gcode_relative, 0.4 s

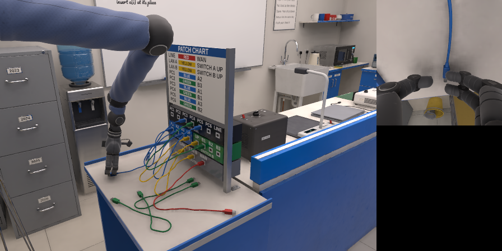R 567 120 823, -19 12 -97, -34 -94 -5, 24, tips 0 -24 159, 15 22 159, -15 22 160. Base. Camera 182 -1051 1464, 55 76 -34, 80 -59 -2

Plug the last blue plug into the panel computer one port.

G91 G1 X-3.6 Y-8.2 Z-0.6 A0.0 B0.0 C0.0 S24.8
